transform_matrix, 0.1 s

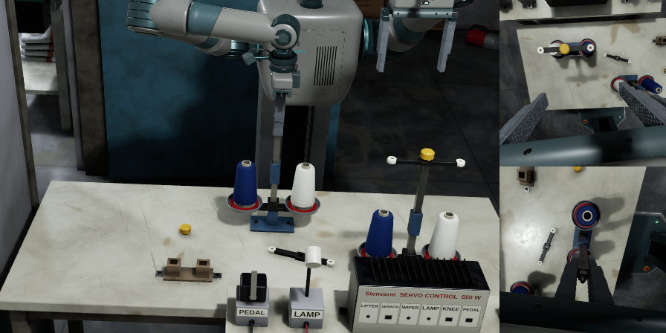R 499 -143 298, 0 0 -100, -100 10 0, 15. L 657 122 538, 0 0 -100, 0 -100 0, 128. Base. Camera 2170 -398 1169, -86 10 -50, 9 100 4
right matrix: -0.098 -0.995 -0.001 0.499 -0.995 0.098 -0.003 -0.143 0.003 0.001 -1.000 0.298; gripper: 0.015
left matrix: 1.000 0.000 -0.002 0.657 0.000 -1.000 0.002 0.122 -0.002 -0.002 -1.000 0.538; gripper: 0.128
base: 0.000 0.000 0.000

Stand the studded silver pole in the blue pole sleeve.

right matrix: -0.097 -0.995 -0.002 0.498 -0.995 0.097 -0.003 -0.144 0.003 0.002 -1.000 0.293; gripper: 0.000
left matrix: 1.000 0.000 -0.002 0.657 0.000 -1.000 0.002 0.123 -0.002 -0.002 -1.000 0.538
